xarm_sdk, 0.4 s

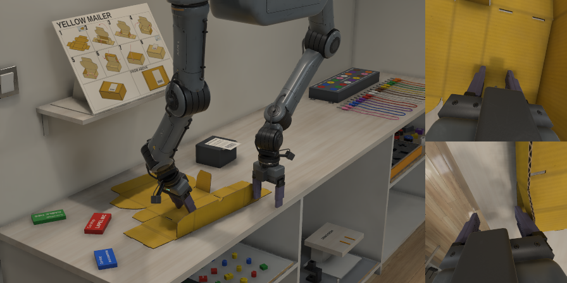R 124 -172 27, 0 0 -100, 100 0 0, 80. L 288 40 20, 0 -47 -88, -100 0 0, 46. Base. Camera -1129 1363 969, 65 -67 -35, -72 -70 -1
right.set_servo_cartesian([124.0, -171.7, 26.6, 179.8, 0.0, 89.9])
right.set_gripper_position(724)
left.set_servo_cartesian([288.0, 39.8, 19.8, -179.8, -28.0, -90.0])
left.set_gripper_position(417)
base.move(0.0, 0.0, 0.0)

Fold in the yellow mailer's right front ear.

right.set_servo_cartesian([170.6, -141.9, 28.1, 179.8, 0.0, 90.0])
right.set_gripper_position(362)
left.set_servo_cartesian([284.3, 39.4, 14.0, -179.9, -27.9, -90.0])
left.set_gripper_position(421)
base.move(-0.1, 0.0, 0.0)
